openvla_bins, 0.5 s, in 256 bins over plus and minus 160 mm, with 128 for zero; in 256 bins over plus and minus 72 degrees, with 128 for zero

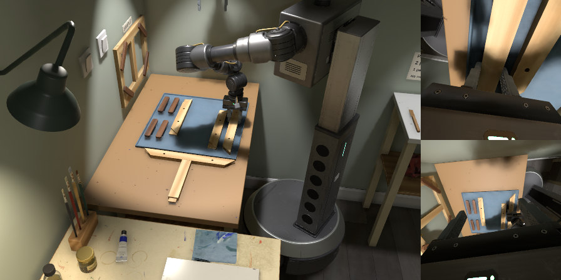R 10 -616 1931, -1 78 62, 100 2 -1, 110. L 114 -95 1969, -1 79 62, -98 -13 15, 39. Base. Camera 1163, 1 -79 -62

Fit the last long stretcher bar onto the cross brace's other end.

128 128 128 128 128 128 255 118 107 93 128 132 131 68 128 128 128
